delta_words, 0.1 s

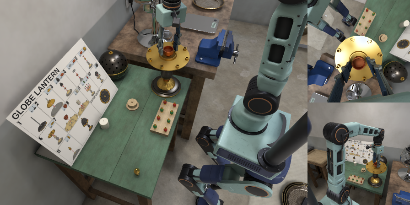R 59 558 719, -1 100 0, -91 -1 -41, 56. Camera 799, 0 79 61, 100 0 0

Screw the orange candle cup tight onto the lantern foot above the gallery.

R right 0 tipaway 0 close 17
